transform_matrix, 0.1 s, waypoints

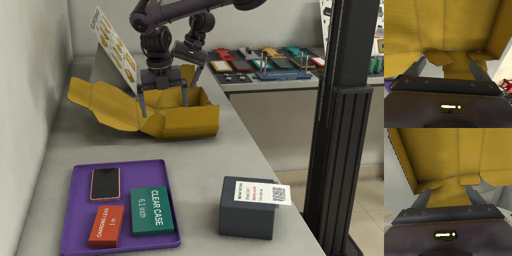R 415 -132 101, 36 1 -93, 93 1 36, 88. L 484 115 97, -9 0 -100, -100 -1 9, 108. Base. Camera 580 1328 594, -13 -90 -42, -99 14 0
right matrix: -0.013 0.932 0.363 0.415 1.000 0.011 0.007 -0.132 0.003 0.363 -0.932 0.101; gripper: 0.088
left matrix: 0.011 -0.995 -0.094 0.484 -1.000 -0.011 -0.004 0.115 0.003 0.094 -0.996 0.097; gripper: 0.108
base: 0.000 0.000 0.000

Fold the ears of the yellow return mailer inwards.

right matrix: -0.017 0.929 0.369 0.410 1.000 0.016 0.004 -0.132 -0.002 0.369 -0.929 0.092; gripper: 0.090
left matrix: 0.012 -0.997 -0.078 0.454 -1.000 -0.011 -0.011 0.114 0.010 0.078 -0.997 0.097
base: 0.001 -0.001 0.000
